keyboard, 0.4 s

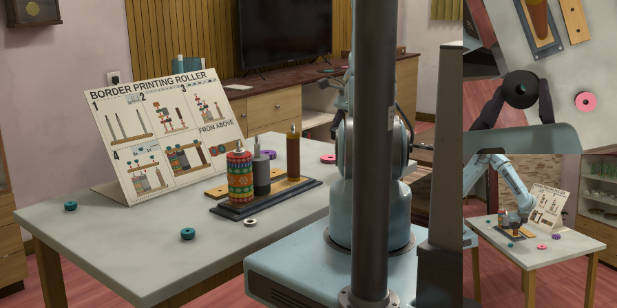R 252 356 1324, -48 82 -31, -55 -1 84, 55. Base. Camera 489, -2 30 96, 100 5 0

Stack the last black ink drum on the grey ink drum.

> a66 r47 s51 x5
